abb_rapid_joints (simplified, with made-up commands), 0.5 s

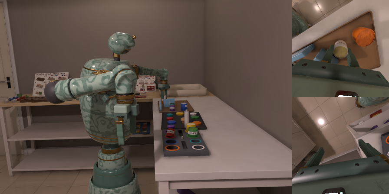R joints 97 98 -78 103 136 -124 47, 341 -563 192, 1 -1 -100, -1 100 -1, 110. L joints 98 110 -101 71 123 -96 -35, 191 745 77, -1 0 -100, 42 91 -1, 39. Torso joints 311. Base. Camera 652 -1350 490, -28 94 -19, 96 28 -4
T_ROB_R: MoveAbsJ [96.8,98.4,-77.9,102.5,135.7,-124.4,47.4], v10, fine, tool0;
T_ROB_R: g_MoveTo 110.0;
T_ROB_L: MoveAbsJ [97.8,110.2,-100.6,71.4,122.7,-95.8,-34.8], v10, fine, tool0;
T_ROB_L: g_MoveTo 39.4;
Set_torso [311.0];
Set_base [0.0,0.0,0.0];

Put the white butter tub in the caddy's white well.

T_ROB_R: MoveAbsJ [96.8,98.3,-77.9,102.5,135.7,-124.4,47.3], v10, fine, tool0;
T_ROB_L: MoveAbsJ [93.4,112.6,-89.2,79.8,125.8,-105.5,-24.3], v150, fine, tool0;
T_ROB_L: g_MoveTo 29.6;
Set_base [0.0,-0.1,0.0];
